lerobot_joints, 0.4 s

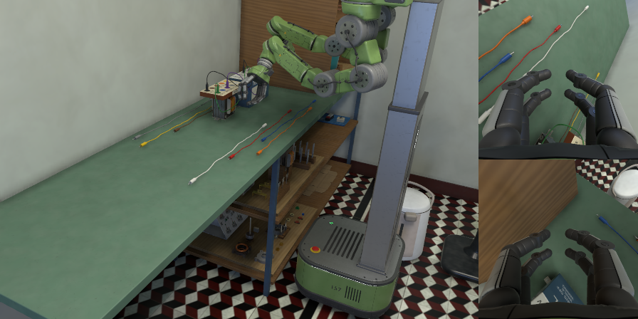R joints 1 -1 89 18 82 147 -27, 508 -349 184, -18 -57 -80, -72 63 -29, 22, tips 18 -19 146, 18 19 146, -18 19 147, -18 -19 147. L joints -19 -26 83 56 76 146 -8, 476 240 162, 13 66 -74, 61 53 58, 22, tips 18 19 147, 18 -19 146, -18 -19 147, -18 19 147. Torso joints 690. Base. Camera -277 1800 742, 40 -80 -44, -89 -46 3
{"right_j1.pos": 0.9, "right_j2.pos": -0.5, "right_j3.pos": 88.7, "right_j4.pos": 17.6, "right_j5.pos": 82.1, "right_j6.pos": 147.0, "right_j7.pos": -26.8, "right_grip.pos": 18, "right_thumb_x.pos": 18.4, "right_thumb_y.pos": -19.2, "right_thumb_z.pos": 146.5, "right_index_x.pos": 18.4, "right_index_y.pos": 18.9, "right_index_z.pos": 146.2, "right_middle_x.pos": -18.4, "right_middle_y.pos": 19.0, "right_middle_z.pos": 146.7, "right_ring_x.pos": -18.4, "right_ring_y.pos": -18.9, "right_ring_z.pos": 146.5, "left_j1.pos": -18.8, "left_j2.pos": -26.3, "left_j3.pos": 83.3, "left_j4.pos": 55.8, "left_j5.pos": 76.0, "left_j6.pos": 145.5, "left_j7.pos": -8.3, "left_grip.pos": 17, "left_thumb_x.pos": 18.3, "left_thumb_y.pos": 19.0, "left_thumb_z.pos": 146.8, "left_index_x.pos": 18.4, "left_index_y.pos": -18.7, "left_index_z.pos": 146.4, "left_middle_x.pos": -18.4, "left_middle_y.pos": -19.2, "left_middle_z.pos": 146.7, "left_ring_x.pos": -18.4, "left_ring_y.pos": 18.8, "left_ring_z.pos": 146.7, "t1.pos": 689.9, "forward.pos": 0.0, "left.pos": 0.0, "turn_left.pos": 0.0}

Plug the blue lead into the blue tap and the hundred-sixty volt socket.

{"right_j1.pos": -7.1, "right_j2.pos": -20.5, "right_j3.pos": 86.2, "right_j4.pos": 31.3, "right_j5.pos": 69.6, "right_j6.pos": 142.6, "right_j7.pos": -33.8, "right_grip.pos": 17, "right_thumb_x.pos": 18.4, "right_thumb_y.pos": -19.7, "right_thumb_z.pos": 146.9, "right_index_x.pos": 18.4, "right_index_y.pos": 18.5, "right_index_z.pos": 146.2, "right_middle_x.pos": -18.4, "right_middle_y.pos": 18.7, "right_middle_z.pos": 146.9, "right_ring_x.pos": -18.4, "right_ring_y.pos": -19.0, "right_ring_z.pos": 146.5, "left_j1.pos": -18.9, "left_j2.pos": -33.1, "left_j3.pos": 87.7, "left_j4.pos": 45.4, "left_j5.pos": 75.3, "left_j6.pos": 140.2, "left_j7.pos": -20.4, "left_grip.pos": 18, "left_thumb_x.pos": 18.3, "left_thumb_y.pos": 19.4, "left_thumb_z.pos": 146.8, "left_index_x.pos": 18.4, "left_index_y.pos": -18.8, "left_index_z.pos": 146.3, "left_middle_x.pos": -18.4, "left_middle_y.pos": -19.3, "left_middle_z.pos": 146.7, "left_ring_x.pos": -18.4, "left_ring_y.pos": 18.6, "left_ring_z.pos": 146.5, "t1.pos": 687.3, "forward.pos": 0.0, "left.pos": 0.1, "turn_left.pos": 0.0}
